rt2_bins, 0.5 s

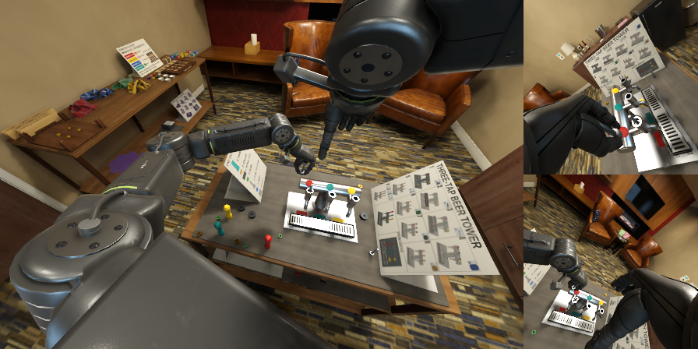R 408 56 569, 0 0 -100, 100 0 0, 81, tips 13 -10 103, 18 89 104, 3 90 105, -11 90 102, -24 88 86. L 549 115 299, -1 1 -100, -57 82 1, 9, tips 12 -27 104, 20 -48 106, 5 -49 106, -8 -36 47, -18 -35 43. Base. Camera 121 40 773, 56 32 -77, 49 -87 0

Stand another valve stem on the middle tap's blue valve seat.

0 128 127 128 128 128 128 0 128 128 128 128 128 128 128 128 128 128 128 128 128 128 128 147 43 94 129 129 133 255 128 128 128 128 128 128 128 128 128 128 128 128 128 128 128 128 128 128
